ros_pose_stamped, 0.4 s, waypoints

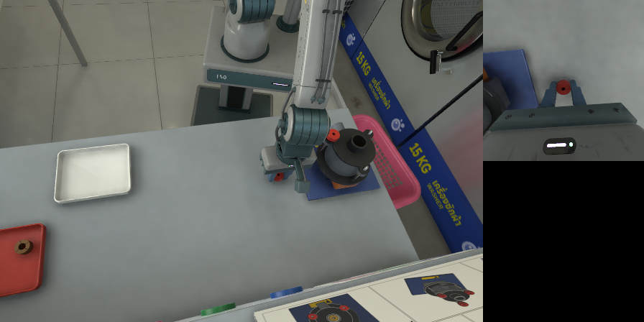R 544 106 836, -1 1 -100, 27 -96 -1, 27. Camera 844 -38 1463, -46 7 -88, -6 99 11
pose: {position: {x: 0.5440, y: 0.1064, z: 0.8361}, orientation: {x: -0.991, y: -0.135, z: 0.004, w: 0.006}}
gripper: {position: 0.0267}

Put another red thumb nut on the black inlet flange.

pose: {position: {x: 0.5440, y: 0.1065, z: 0.8530}, orientation: {x: -0.984, y: -0.178, z: 0.002, w: 0.006}}
gripper: {position: 0.0000}
